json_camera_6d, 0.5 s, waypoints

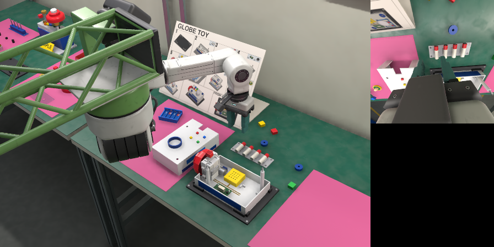R 180 8 1494, 8 77 63, 81 32 -50, 42. Base. Camera 1068, -8 -77 -64
{"arm": {"position": [0.180, 0.008, 1.494], "rotation": [0.588, -0.547, 0.595, 0.805, 0.324, -0.497], "gripper": 0.042}, "base": [0.000, 0.000, 0.000]}

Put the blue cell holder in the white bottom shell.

{"arm": {"position": [0.110, -0.058, 1.606], "rotation": [0.488, -0.591, 0.642, 0.869, 0.258, -0.423], "gripper": 0.042}, "base": [0.000, 0.000, 0.000]}
